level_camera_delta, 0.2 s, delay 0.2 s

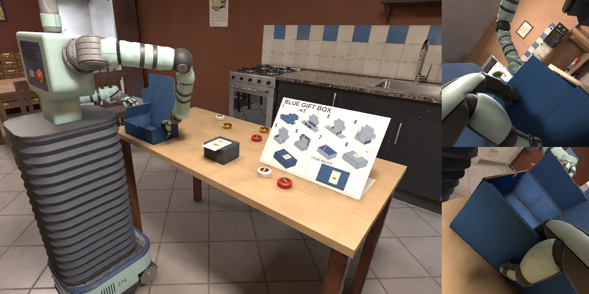R -281 520 1304, -10 99 9, -75 -14 65, 4, tips 14 29 104, 18 46 105, 4 46 105. L -487 437 1466, 52 76 -39, -61 65 46, 61, tips 13 -2 105, 18 -75 105, 4 -77 105. Base. Camera 545, 0 41 91, 100 -1 0

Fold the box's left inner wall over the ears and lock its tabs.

R500503500500500500496t503517494i498488495m500495498 L525526483514504518502t500501500i500498500m500500500 B500500500
